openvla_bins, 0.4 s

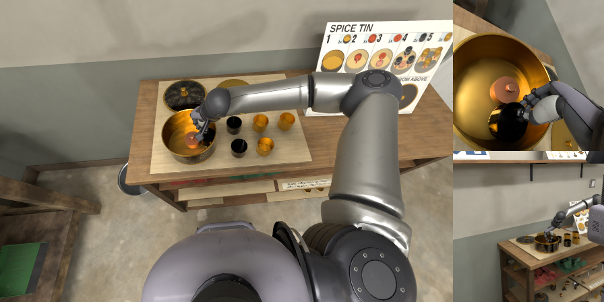R -80 -74 631, 9 50 86, -73 -56 40, 1, tips 13 30 105, 19 45 105, 5 43 106, -8 36 47. Base. Head -5 64. Camera 593, 0 -44 -90

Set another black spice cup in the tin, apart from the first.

129 120 113 128 128 128 86 128 118 128 128 138 128 128 141 128 128 127 132 128 128 128 128 128
